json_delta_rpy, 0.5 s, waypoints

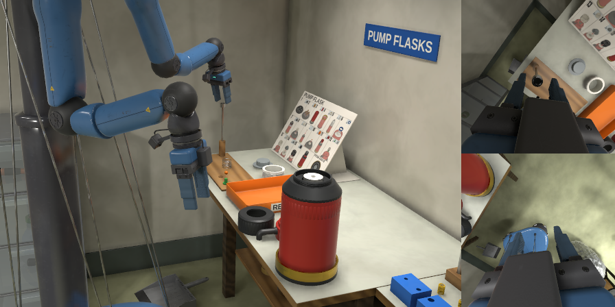R 412 -303 264, 17 -3 -99, -15 -99 0, 60. L 255 718 248, 13 22 -97, 87 -50 0, 47. Base. Camera 679 -1319 735, -18 93 -33, 98 19 2

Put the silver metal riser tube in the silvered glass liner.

{"right": {"position": {"x": 0.4, "y": 0.0, "z": -0.1}}, "left": {"position": {"x": 0.4, "y": 0.6, "z": -18.8}, "rotation": {"roll": -0.3, "pitch": -0.4, "yaw": 0.0}}, "base": {"forward": 0.8, "left": 0.1, "turn_left": 0.0}}
